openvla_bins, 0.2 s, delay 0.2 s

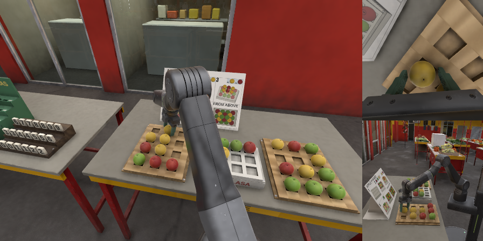R -69 49 957, -16 73 67, 54 63 -56, 67. Base. Camera 626, 0 -81 -59

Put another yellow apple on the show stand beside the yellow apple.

129 128 128 128 128 128 120 128 128 128
